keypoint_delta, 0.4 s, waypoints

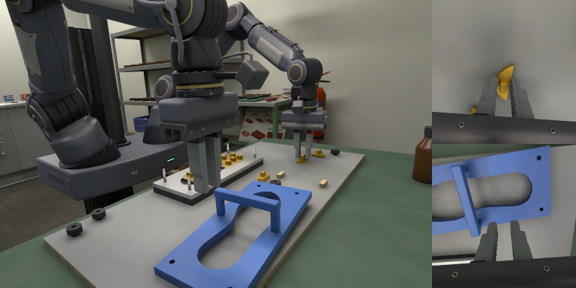R -21 147 355, 1 100 0, -63 0 -77, 17. L 232 231 715, 0 100 0, -85 0 53, 17. Base. Camera 266, -2 25 97, 100 6 0

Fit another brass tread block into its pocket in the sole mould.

R500500500500500500500500500 L500501500515500490487501508 B500500500
